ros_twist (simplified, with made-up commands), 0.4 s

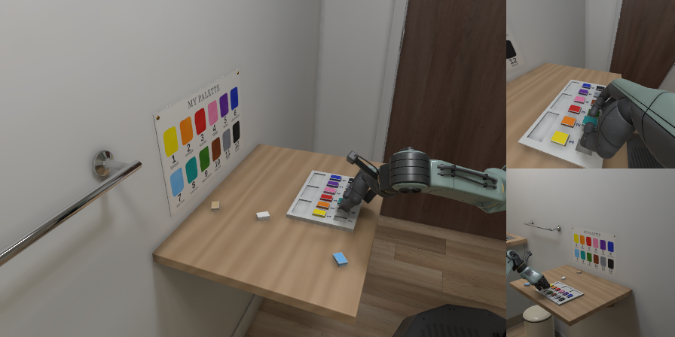R 489 15 838, 52 -12 -85, -23 -97 0, 7, tips 22 36 129, 24 71 131, 8 54 76, -13 52 67. Base. Camera 531 823 1375, 21 -85 -48, -98 -22 -3

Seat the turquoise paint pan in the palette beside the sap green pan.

twist: {linear: {x: 0.000, y: 0.000, z: -0.016}, angular: {x: 0.00, y: 0.00, z: 0.00}}
gripper: {position: 0.000}
thumb: {thumb_x: 0.000, thumb_y: 0.000, thumb_z: 0.000}
index: {index_x: 0.000, index_y: 0.000, index_z: 0.000}
middle: {middle_x: 0.000, middle_y: 0.000, middle_z: 0.000}
ring: {ring_x: 0.000, ring_y: 0.000, ring_z: 0.000}
cmd_vel: {linear: {x: 0.000, y: 0.000}, angular: {z: 0.000}}
